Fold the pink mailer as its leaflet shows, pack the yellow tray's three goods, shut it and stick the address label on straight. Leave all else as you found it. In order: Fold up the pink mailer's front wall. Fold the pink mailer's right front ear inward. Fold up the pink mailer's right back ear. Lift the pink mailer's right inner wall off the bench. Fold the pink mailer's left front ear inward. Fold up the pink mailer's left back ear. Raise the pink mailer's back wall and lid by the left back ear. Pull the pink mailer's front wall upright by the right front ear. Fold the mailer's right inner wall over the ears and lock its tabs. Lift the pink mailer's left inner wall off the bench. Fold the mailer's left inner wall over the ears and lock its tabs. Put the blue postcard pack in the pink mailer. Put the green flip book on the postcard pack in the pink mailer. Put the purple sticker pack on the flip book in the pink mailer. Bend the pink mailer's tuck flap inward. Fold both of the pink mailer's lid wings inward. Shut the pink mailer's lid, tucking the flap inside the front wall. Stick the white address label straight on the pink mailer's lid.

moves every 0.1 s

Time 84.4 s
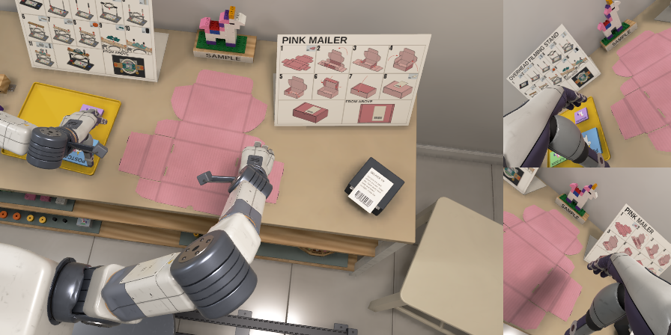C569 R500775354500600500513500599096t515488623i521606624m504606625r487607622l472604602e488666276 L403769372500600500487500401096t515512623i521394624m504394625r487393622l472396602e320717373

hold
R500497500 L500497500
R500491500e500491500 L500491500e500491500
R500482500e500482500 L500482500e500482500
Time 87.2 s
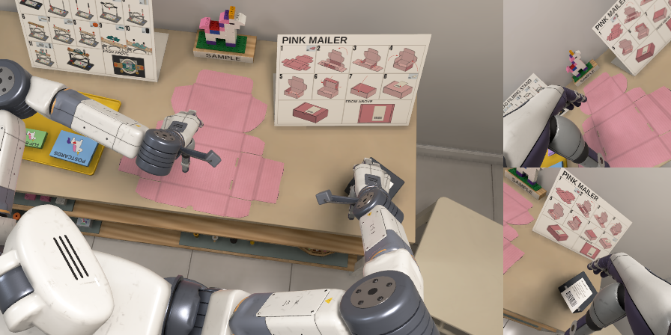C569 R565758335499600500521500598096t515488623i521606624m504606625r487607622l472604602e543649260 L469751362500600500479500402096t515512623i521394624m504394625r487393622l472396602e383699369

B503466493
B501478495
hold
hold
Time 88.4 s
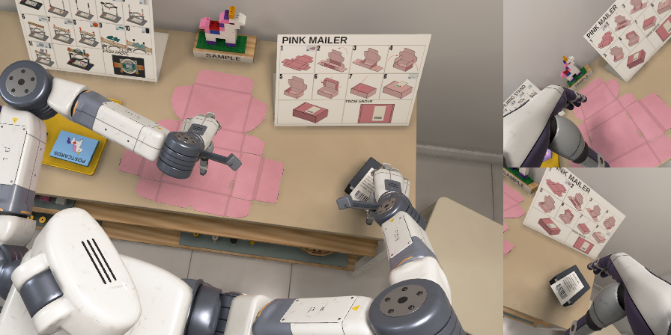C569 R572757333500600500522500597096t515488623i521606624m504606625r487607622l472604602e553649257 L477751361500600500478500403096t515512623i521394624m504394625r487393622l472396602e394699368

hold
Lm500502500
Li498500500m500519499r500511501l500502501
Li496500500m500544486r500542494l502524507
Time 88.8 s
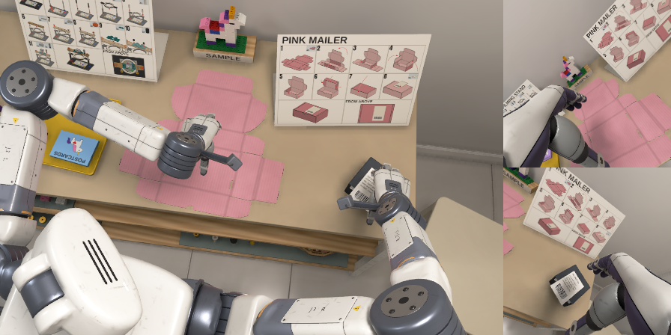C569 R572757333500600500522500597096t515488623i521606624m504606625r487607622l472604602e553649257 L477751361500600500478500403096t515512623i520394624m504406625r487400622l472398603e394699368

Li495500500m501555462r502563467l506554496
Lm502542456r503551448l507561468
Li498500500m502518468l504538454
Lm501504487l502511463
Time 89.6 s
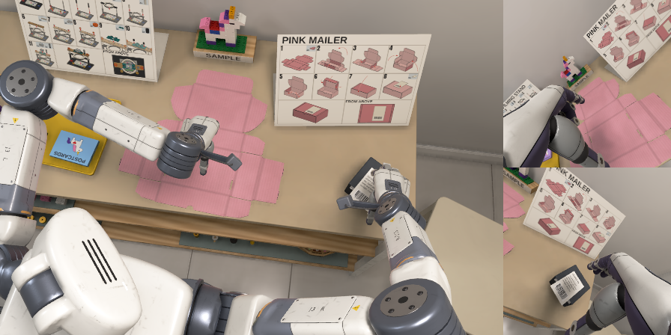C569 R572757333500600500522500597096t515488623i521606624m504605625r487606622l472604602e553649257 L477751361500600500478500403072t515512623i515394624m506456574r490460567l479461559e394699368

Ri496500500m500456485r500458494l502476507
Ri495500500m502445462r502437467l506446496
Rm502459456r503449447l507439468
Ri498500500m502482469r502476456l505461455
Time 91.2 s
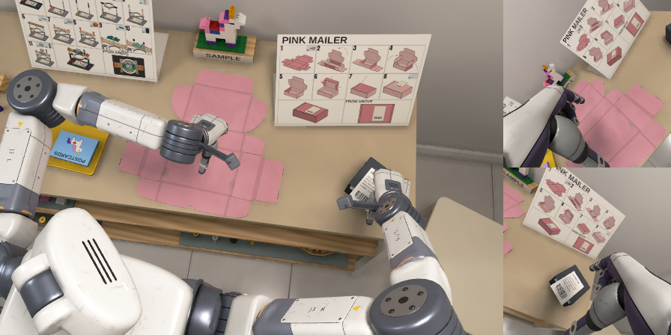C569 R572757333500600500522500597072t515488623i516605624m506544575r490540566l479539560e553649257 L479753360492599491455488411072t515512623i515394624m506456574r490460567l479461559e393710369

L504507505493518502500e494532500
L502507507494520502500e495534498
L500508510494521501500e492535497
L499511512494522500500e492536495
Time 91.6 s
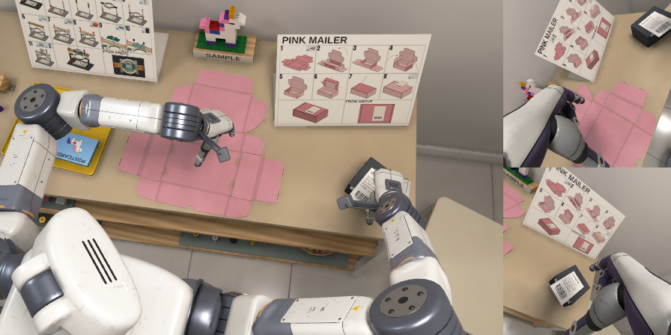C569 R572757333500600500522500597072t515488623i516605624m506544575r490540566l479539560e553649256 L480756363487598484433479429072t515512623i515394624m506456574r490460567l479461559e391723369

L497514515495522499500e491540493
L495516518496523498500e491541490
L491520520497523497500e490541488
L488522521498522496500e488540486
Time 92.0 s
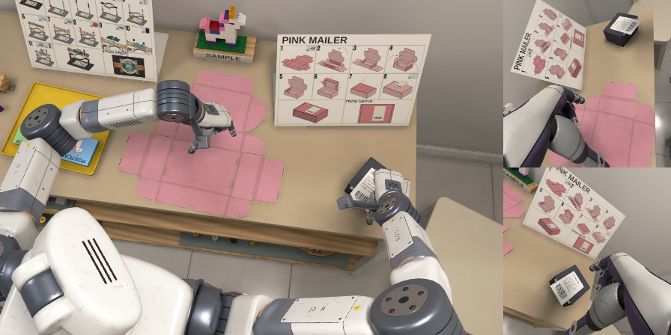C569 R572757333500600500522500597072t515488623i516605624m506544575r490540566l479539560e553649257 L477763371484597483414478455072t515512623i515394624m506456574r490460567l479461559e387739365

L486526522499521495500e488538485
L484528523500520494500e488537483
L481531523501519494500e488535481
L480533521502517494500e488533480
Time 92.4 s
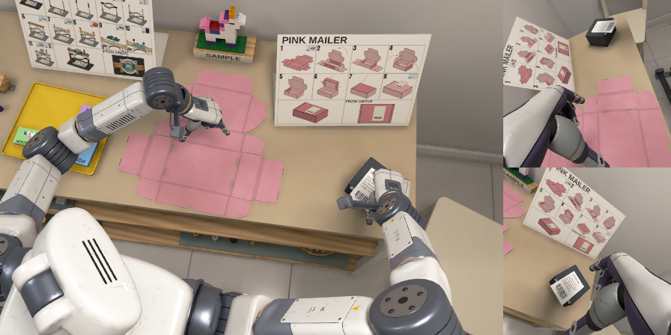C569 R572757333500600500522500597072t515488623i516605624m506544575r490540566l479539560e553649256 L470775380488598487403486480072t515512623i515394624m506456574r490460567l479461559e382754358

L478535519503516494500e488530479
L477536517504515495500e489528480
L477535516504513495500e489524480
L477534513504511495500e490522481
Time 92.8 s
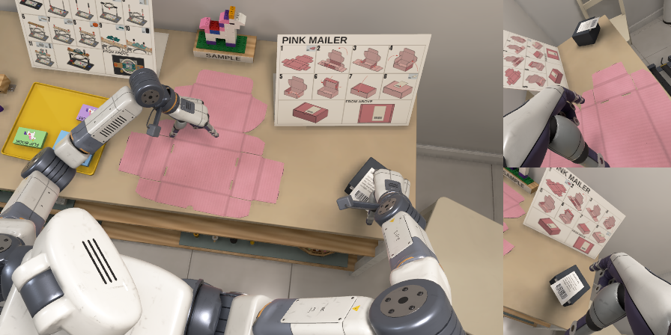C569 R572757333500600500522500597072t515488623i516605624m506544575r490540566l479539560e553649256 L461789387494600493400494499072t515512623i515394624m506456574r490460567l479461559e378766350

L478532511503510496500e490519482
L480529508503509497500e492516484
L482525506503507497500e493513485
L485521505503505497500e493510487
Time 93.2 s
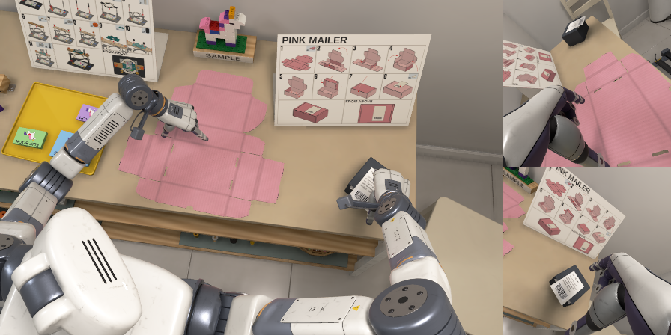C569 R572757333500600500522500597072t515488623i516605624m506544575r490540566l479539560e553649256 L453800390499600498400499510072t515512623i515394624m506456574r490460567l479461559e375772343

L488517503503504498500e495508490
L492511502502503499500e497506494
L495506501
hold
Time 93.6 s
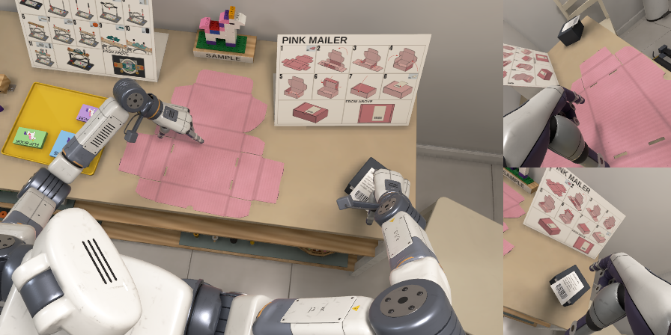C569 R572757333500600500522500597072t515488623i516605624m506544575r490540566l479539560e553649256 L450805391500600500401500513072t515512623i515394624m506456574r490460567l479461559e373775340

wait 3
R500501500
R499503501501499500500
R499506502502498500500
R498508502503498500500
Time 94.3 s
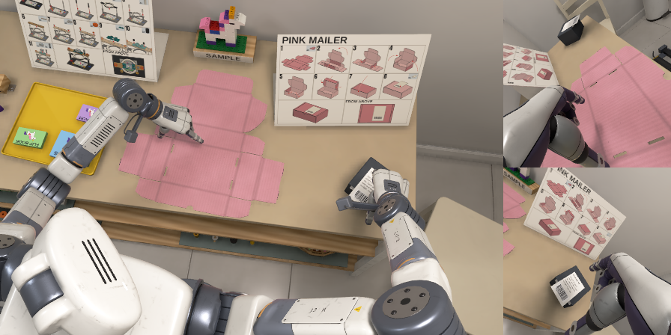C569 R572759333500600501521499598072t515488623i516605624m506544575r490540566l479539560e554650256 L450805391500600500401500513072t515512623i515394624m506456574r490460567l479461559e373775340

R498511503503497500500
R497514504504497501500
R496516505505496500500
R495519505506496500500
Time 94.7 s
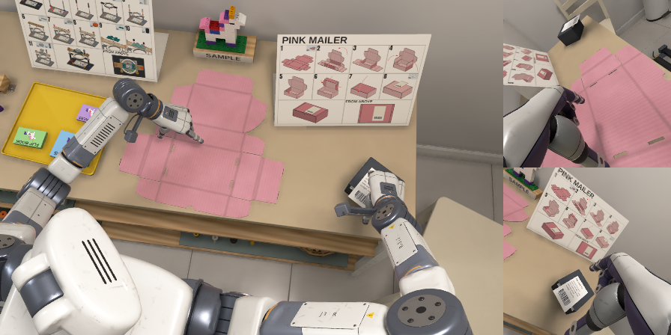C569 R571764335499600507517493598072t515488623i516605624m506544575r490540566l479539560e560657254 L450805391500600500401500513072t515512623i515394624m506456574r490460567l479461559e373775340

R493521506506496499500e523531489
R492523506506497499500
R490525506506497499500
R488528507506496499500e522544489
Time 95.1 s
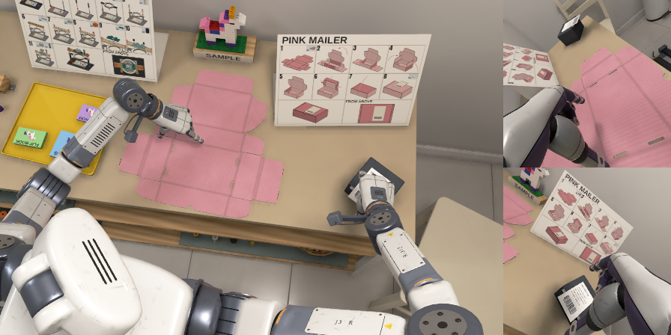C569 R567773338500599515512485598072t515488623i516605624m506544575r490540566l479539560e569670250 L450804391500600500401500513072t515512623i515394624m506456574r490460567l479461559e373775340

R486530507506496498500e521550489
R484531507505497497500e519553490
R480533506504497497500e516556492
R476534506502497498500e513559492
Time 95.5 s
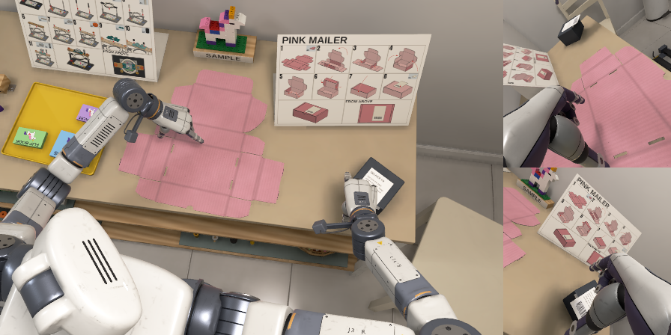C569 R561786341502598522507478597072t515488623i516605624m506544575r490540566l479539560e577691246 L451804391500600500401500513072t515512623i515394624m506456574r490460567l479461559e373775340

R472535506501497498500e509561495
R468534506500496497500e504564497
R463534504499495497500
R458532504498494498500
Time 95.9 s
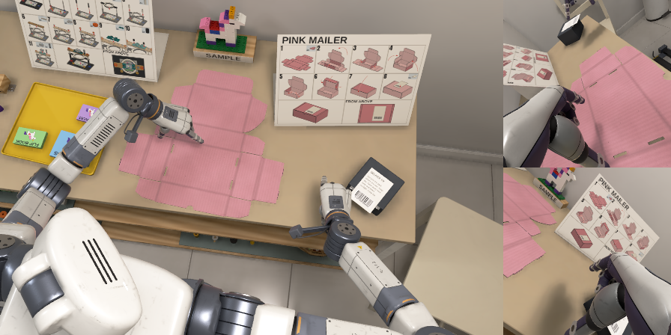C569 R548800343504597522501478597072t515488623i516605624m506544575r490540566l479539560e579717244 L451805391500600500401500513072t515512623i515394624m506456574r490460567l479461559e373775340

R454531503496493498500
R451528503495491499500e486562505
R447525503495490499500e481562505
R445521502496488500500e476560506
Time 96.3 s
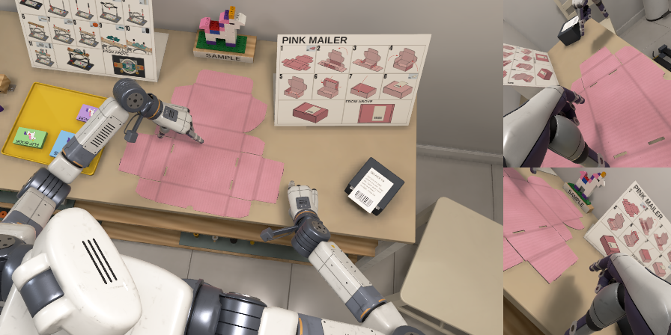C569 R529811344503599517489484598072t515488623i516605624m506544575r490540566l479539560e574742246 L450804391500600500401500513072t515512623i515394624m506456574r490460567l479461559e373775340

R442517501496487500500e473556508
R441512501496485500500e471551510
R440507501496484501500e468548511
R441503500497484502500e468543511
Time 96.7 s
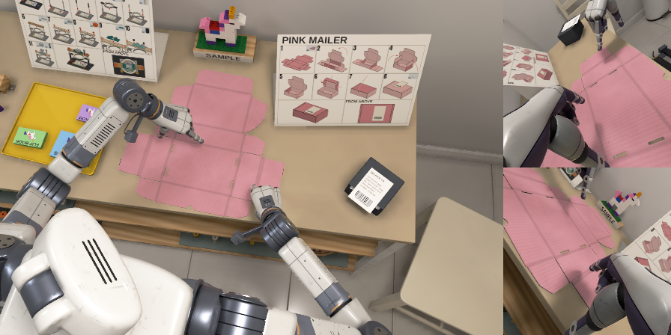C569 R505817344500599511470489595072t515488623i516605624m506544575r490540566l479539560e562764250 L450804391500600500401500513072t515512623i515394624m506456574r490460567l479461559e373775340

R443499499499484502500e467538511
R445496499500483502500e467534511
R450493499500483502500e468529511
R454491498501484502500e469525511
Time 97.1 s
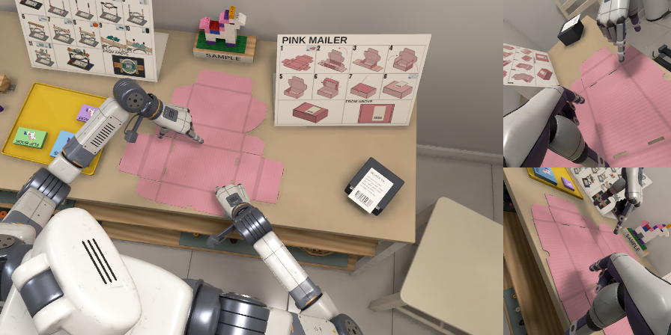C569 R482816343495599509449489585072t515488623i516605624m506543575r490540566l479539560e548778254 L450804391500600500401500513072t515512623i515394624m506456574r490460567l479461559e373775340

R458489498502486502500e471521510
R462489498502487502500e473518509
R469489499502488502500e477514508
R474491499502490502500e481512507
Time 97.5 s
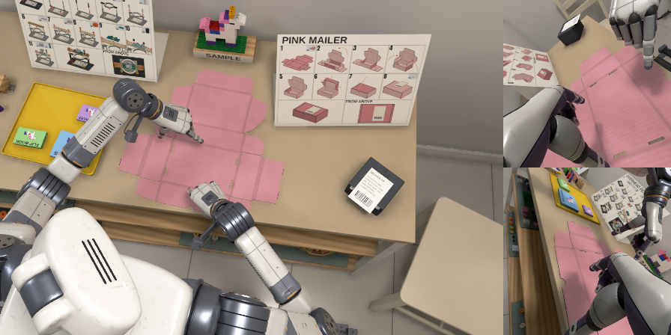C569 R466811342491599511434486574072t515488623i516605624m506544575r490540566l479539560e537786258 L450804391500600500401500513072t515512623i515394624m506456574r490460567l479461559e373775340

R479492499502492502500e484509506
R485494498501494502500e488506504
R490495499501496501500e492503502
Re496502501
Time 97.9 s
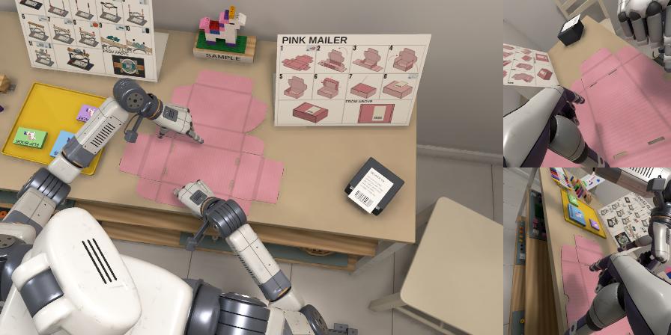C569 R460809342488599512428483567072t515488623i516605624m506544575r490540566l479539560e532789260 L450804391500600500401500513072t515512623i515394624m506456574r490460567l479461559e373775340

R498499500
R500500500
hold
hold
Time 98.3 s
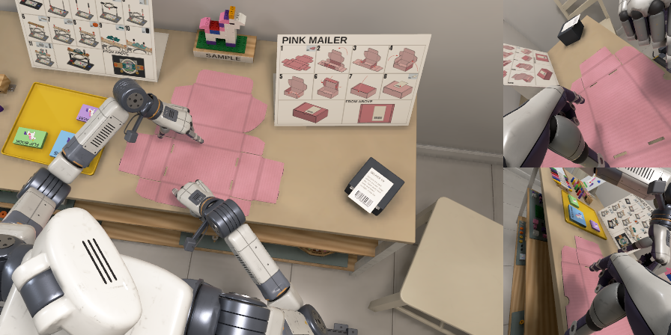C569 R459808342488598512428483567072t515488623i516605624m506544575r490540566l479539560e532789260 L450805391500600500401500513072t515512623i515394624m506456574r490460567l479461559e373775340

R498503501500505500500t500511501i500489501 L500507501t500489502i500511502
R495506503500510500500 L500513501
R493508503499513500500t500513501i500487500 L500518501t500487501i500513501
R493508503499514500500t500510497i499487489 L500517501t500491497i500511493
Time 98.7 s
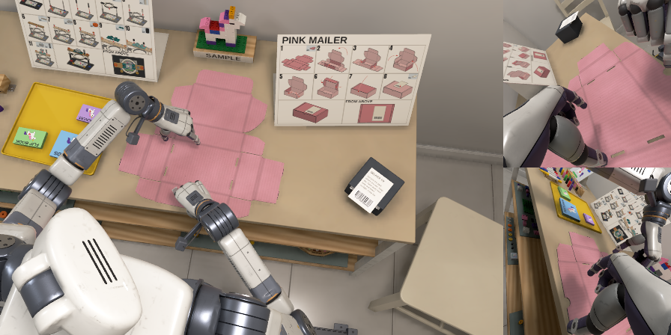C569 R457811343489599513437483576052t515501624i515591625m506543575r490540566l479539560e526791257 L450810392500600500401500513052t515499625i516409626m506456574r490460567l479461559e373776340

R494508503500514500500t500512490i500486484 L501517501t500491492i500510489
R494508504500514500500t501513483i501489485 L501517501t500490486i501511483
R494508504500513500500i501497493 L501517501t501490485i501510488
R494508504500513500500t500506491i500497497 L500517502t501490489i500503493
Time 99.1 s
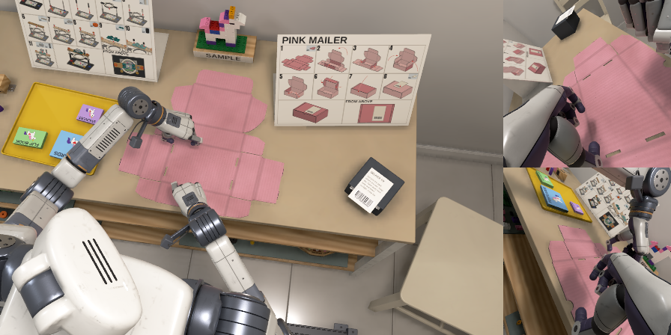C569 R455814345491599514453483587030t516515608i516578609m506544575r490540566l479539560e515794252 L451817392500600500401500513031t516486610i516424608m506456574r490460567l479461559e374777338

R494507503500513499500i501497499 L500517502t500494494i500503498
R493508503500514499500t499501500i500499499e476503492 L500517501
R493508503500514500500t500509498i501492497m500500497r500501498l500500498e484502498 L501517501t500498499r500500499
R494507504500513500500t500502499i500498499m500500499r500500499l500500499e490501501 L500516502t500495499i500504499m500500498r500500498l500499499
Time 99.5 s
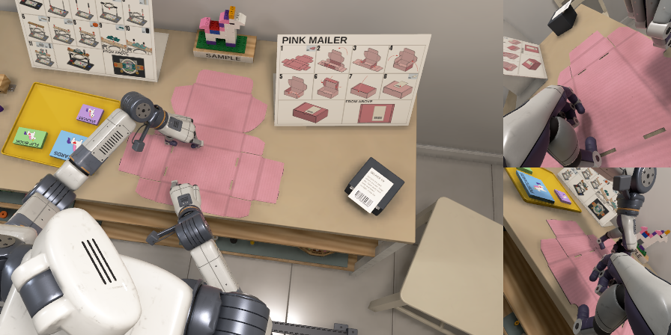C569 R452817346495599515471484594022t516521606i517572606m506544573r490540565l479539559e506796249 L451824393500600500401500513025t516481606i516425607m506456574r490460566l479461559e375778337

R494508504500513500500t501507498i501494498m500500498r500500498l500500498e491501503 L500514502t500499500i500502500m500501500r500500499l500499500
R494507504500513500500t500497501i499503502m500500501r500500501l500500501e491501505 L500511501t500501500i500499500m500500501l500500501
R493508503500513500500e491502506 L500509499r500500501
R493507504500513500500t500496501e491502508 L501507499
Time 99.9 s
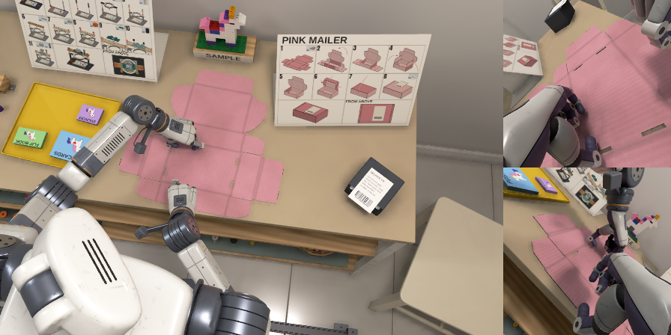C569 R450820347497599516488484598023t516520607i516574608m506543574r490540566l479539559e503796251 L451828393500600500401500513025t516481606i516425607m506456574r490460566l479461560e376779337

R494508504500514500500e491501509 L501507500
R494508504500514500500e492501510 L500507501
R494508504500513500500e491501511 L499507500
R494508504499513499500e485501508 L500507500
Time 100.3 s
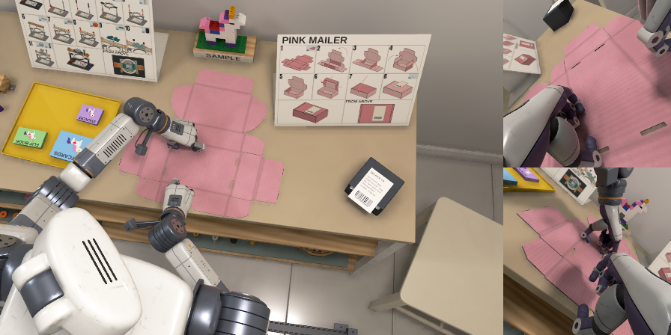C569 R448823349500599516507484598025t516519607i516574608m506544574r490540566l479539560e499797254 L451830393500600500401500513025t516481606i516425607m506456574r490460566l479461560e377779336

R494508503499513499500 L500508499
R493507503500513500500 L499509499
R496505503500508500500 L499510499t500498500i500502500m500500499r500500499l500500499
Lt500496500i500505500m500500497r500500497l500500497
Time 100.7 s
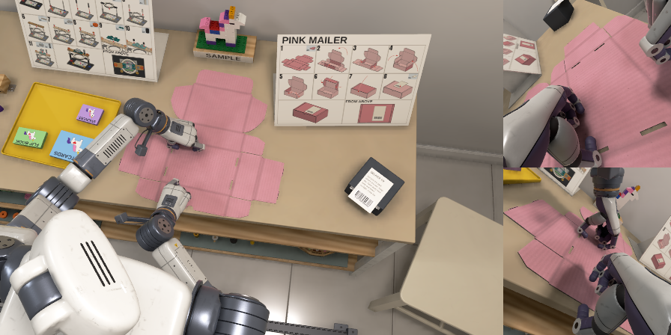C569 R446826350503599515521484596025t516519607i516574608m506544574r490540566l479539560e491797255 L451831393500600501401500513024t516480606i517426606m506456574r490460566l479461559e378779336

Lt501494499i501506499l501500497
Lm500500497r500500497
Lt500496500i500501501m500500497r500500497l501499497
L501509499t500498500i499498501m500500497
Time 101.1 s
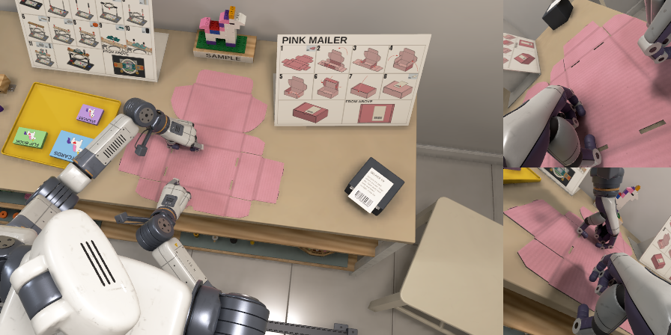C569 R446826350503599515521484596025t516519607i516574608m506544574r490540566l479539560e491797255 L451831393500600501401500513019t516478605i517431605m506456570r491460562l479460556e377779336

Lt500500501m500500497r500500497
R501501502 Li499496502m500500497r499499498l499499499
R501501503 Lt500502502m500500499r499499500
Li499496502m500500501l500500501
Li499496502m500500503r500500502l501501502
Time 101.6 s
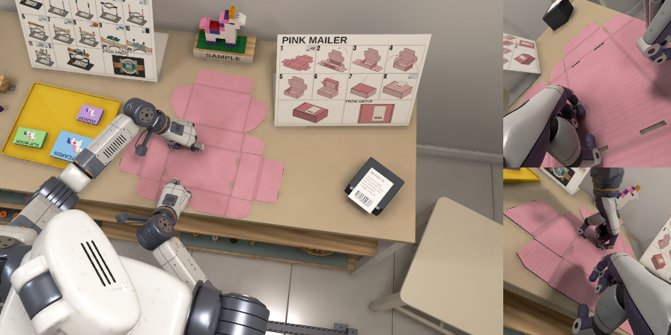C569 R446826350503599515521484596025t516519607i516574608m506544574r490540566l479539560e491797255 L451831393500600501401500513020t516478605i517430605m506456567r490459560l478459554e377779336

R501501501 Lm500500503r500500502l501501502
Lt500502501m500500503r500500502l500501502
R501507502498500501500 L500510499i499496502r500500502
R501517504494500502500 L500513499m500500502l500500502
